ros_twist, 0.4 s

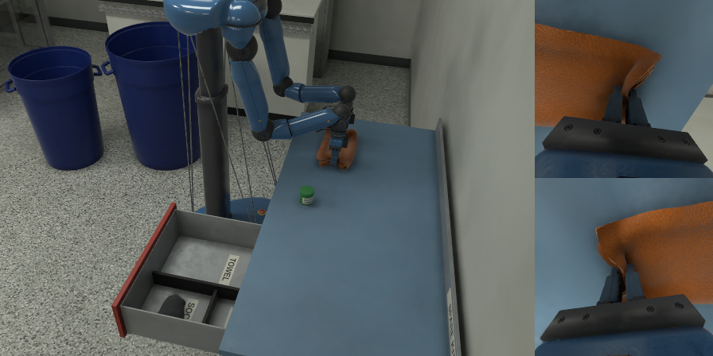R 451 -109 216, 0 -13 -99, 6 99 -13, 13. L 463 108 216, 1 13 -99, 5 99 13, 13. Base. Camera 515 -1802 1458, -16 76 -63, 97 22 2

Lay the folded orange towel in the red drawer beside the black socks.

right_twist: {linear: {x: -0.001, y: 0.000, z: 0.011}, angular: {x: 0.00, y: -0.03, z: 0.00}}
right_gripper: {position: 0.006}
left_twist: {linear: {x: -0.001, y: 0.000, z: 0.009}, angular: {x: 0.00, y: -0.03, z: 0.00}}
left_gripper: {position: 0.007}
cmd_vel: {linear: {x: 0.000, y: 0.000}, angular: {z: 0.000}}
